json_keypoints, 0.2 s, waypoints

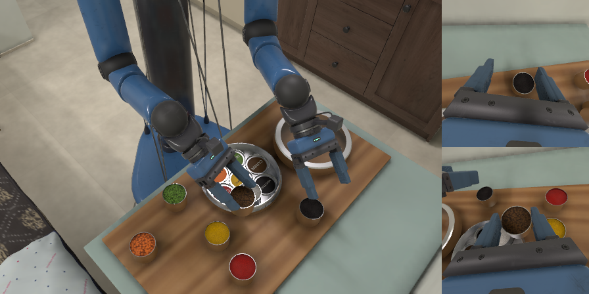R 562 -111 904, 72 37 -58, 46 -89 0, 56. L 636 70 903, 81 -2 -59, -2 -100 0, 78. Camera 897 -353 1613, -53 30 -80, 48 88 1
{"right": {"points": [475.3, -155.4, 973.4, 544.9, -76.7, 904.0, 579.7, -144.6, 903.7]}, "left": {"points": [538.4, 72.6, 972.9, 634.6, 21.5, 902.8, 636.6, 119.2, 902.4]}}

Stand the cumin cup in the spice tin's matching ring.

{"right": {"points": [441.0, -119.9, 973.3, 509.4, -42.7, 904.0, 541.7, -98.4, 903.8]}, "left": {"points": [538.0, 72.0, 973.2, 634.3, 21.0, 903.1, 636.2, 118.7, 902.8]}}
